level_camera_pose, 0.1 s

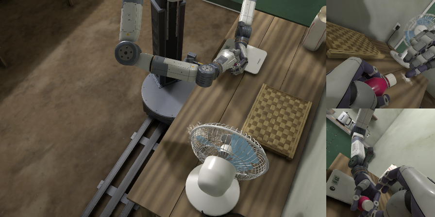R 286 1059 942, 41 80 43, 52 -59 61, 40, tips 15 19 125, 23 74 126, 6 74 125, -10 40 66, -21 39 59. L 309 1130 970, -75 27 -60, -61 8 79, 16, tips 15 -31 125, 21 -62 126, 4 -62 126, -12 -66 121, -28 -65 109. Base. Camera 1199, 0 84 55, 100 0 0
R572765486541580543552441561040t500500500i500500500m500500500r500500500l500500500 L577782492425527440439508579016t500500500i500500500m500500500r500500500l500500500 B500500500

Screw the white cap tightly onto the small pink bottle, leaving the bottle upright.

R571767485550570550548429551040m500500501l500500499 L577782493425527440439508579015i500501500
